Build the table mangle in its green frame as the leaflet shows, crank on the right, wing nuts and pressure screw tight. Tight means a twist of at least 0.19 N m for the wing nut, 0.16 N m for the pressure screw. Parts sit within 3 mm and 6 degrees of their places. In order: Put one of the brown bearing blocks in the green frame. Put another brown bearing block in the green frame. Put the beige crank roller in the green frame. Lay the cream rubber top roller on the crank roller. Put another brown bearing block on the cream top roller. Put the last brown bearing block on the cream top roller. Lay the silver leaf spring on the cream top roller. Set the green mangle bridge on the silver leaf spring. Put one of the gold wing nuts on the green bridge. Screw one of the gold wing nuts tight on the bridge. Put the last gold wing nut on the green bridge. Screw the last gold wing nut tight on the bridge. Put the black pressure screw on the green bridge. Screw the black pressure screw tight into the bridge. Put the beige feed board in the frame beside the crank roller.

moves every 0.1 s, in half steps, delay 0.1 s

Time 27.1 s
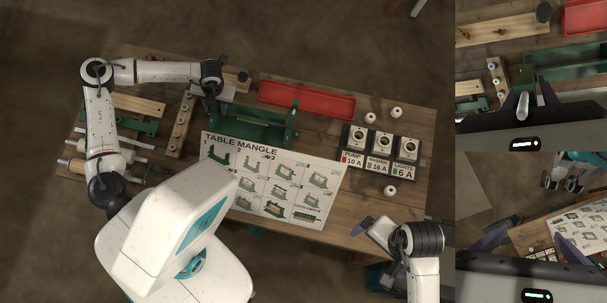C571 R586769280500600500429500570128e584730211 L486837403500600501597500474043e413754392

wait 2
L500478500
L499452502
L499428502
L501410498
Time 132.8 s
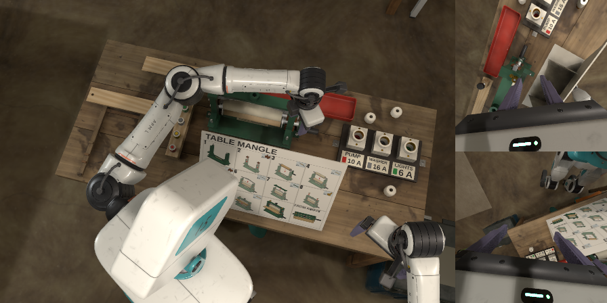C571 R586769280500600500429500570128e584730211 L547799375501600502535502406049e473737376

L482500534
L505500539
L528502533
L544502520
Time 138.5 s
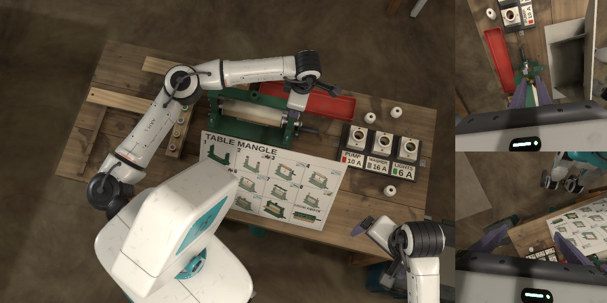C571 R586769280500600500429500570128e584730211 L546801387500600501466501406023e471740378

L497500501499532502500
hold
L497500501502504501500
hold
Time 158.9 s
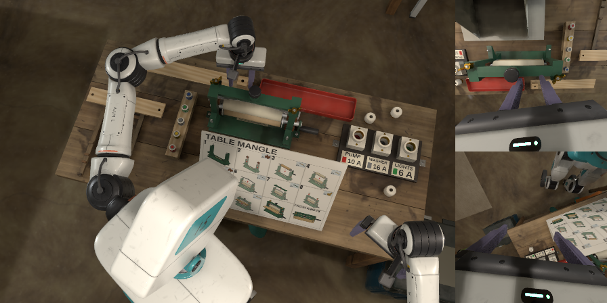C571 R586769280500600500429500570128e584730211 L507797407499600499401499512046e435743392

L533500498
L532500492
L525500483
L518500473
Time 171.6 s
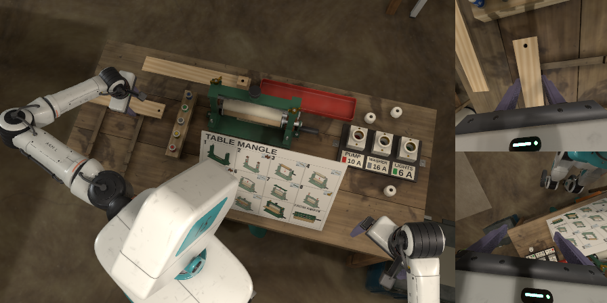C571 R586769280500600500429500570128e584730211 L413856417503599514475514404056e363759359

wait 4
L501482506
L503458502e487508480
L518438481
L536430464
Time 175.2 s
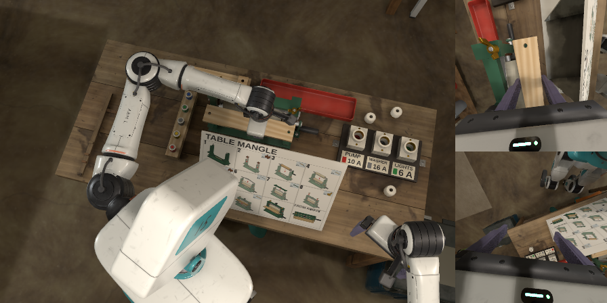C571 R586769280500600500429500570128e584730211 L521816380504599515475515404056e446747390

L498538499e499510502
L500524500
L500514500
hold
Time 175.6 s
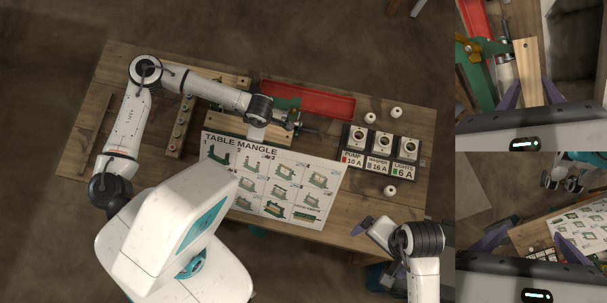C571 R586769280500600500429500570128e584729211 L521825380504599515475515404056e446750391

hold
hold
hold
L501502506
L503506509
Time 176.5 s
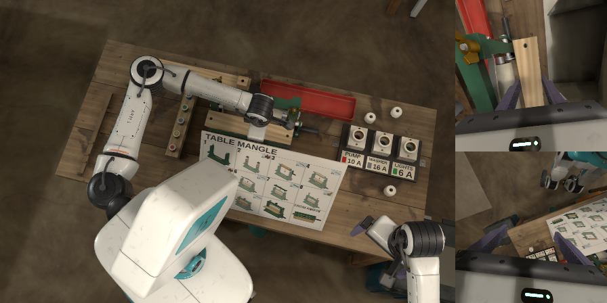C571 R586769280500600500429500570128e584730211 L521828382504599515476515404056e447751391

L500512500
L500512500
L500512500
L500512500
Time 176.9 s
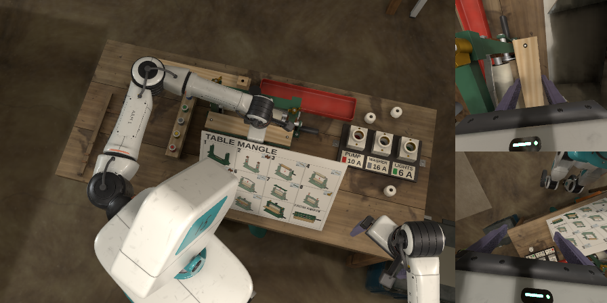C571 R586769280500600500429500570128e584730211 L521831382504599515476515404056e447753391

hold
L500502500
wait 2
L500500500498500499514
L500500500498500499504
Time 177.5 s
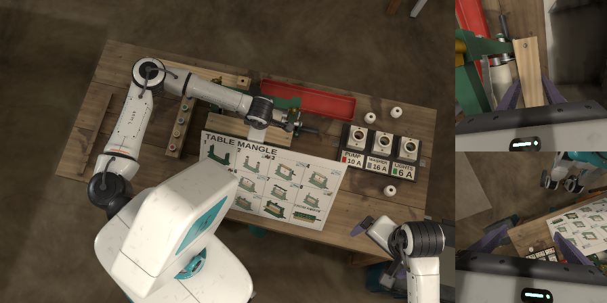C571 R586769280500600500429500570128e584730211 L521832382504599515476515404056e447753391

hold
hold
hold
hold
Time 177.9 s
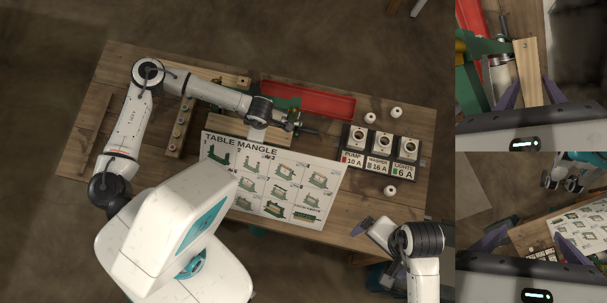C571 R586769280500600500429500570128e584730211 L521832382504599514476515404060e447754391

hold
hold
L499486497
L497470493
L497454493
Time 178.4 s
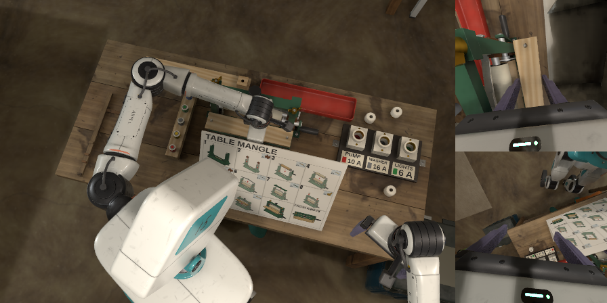C571 R586769280500600500429500570128e584730211 L521831381504599514476515404060e446753391

L497444493
L499428494
L499412497
L500404500
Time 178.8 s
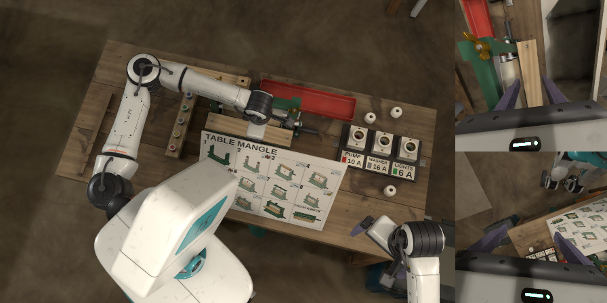C571 R586769280500600500429500570128e584730211 L521818380505599514476515404060e445747391

L500404500
L500406500e503452488
L500410500
L500426500
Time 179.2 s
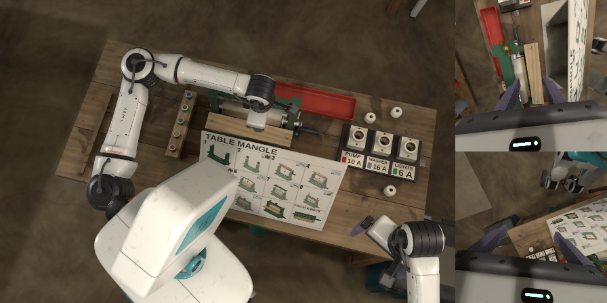C571 R586769280500600500429500570128e584730211 L521797380505599514476515404060e445738389

L500446500
L502472501
hold
hold
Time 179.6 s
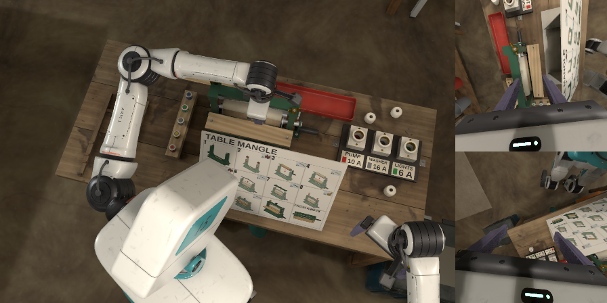C571 R586769280500600500429500570128e584730211 L521785380504599514476515404060e446732387

hold
hold
hold
hold
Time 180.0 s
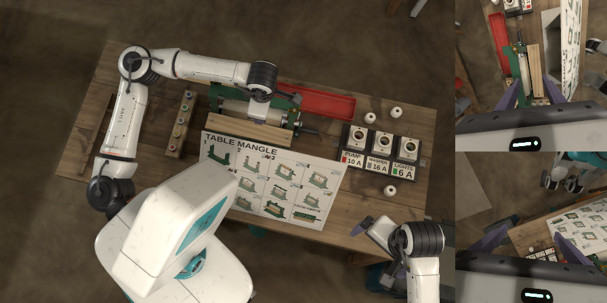C571 R586769280500600500429500570128e584730211 L521785380504599514476515404060e446732387

hold
hold
hold
hold
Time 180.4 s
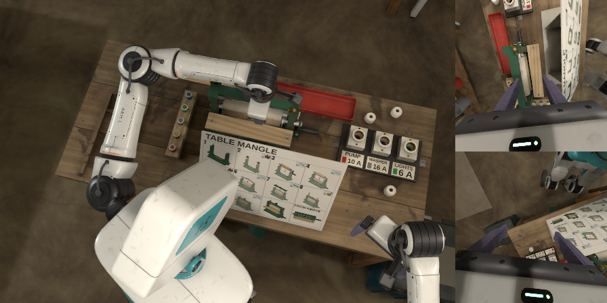C571 R586769280500600500429500570128e584730211 L521785380504599514476515404060e446732387

done
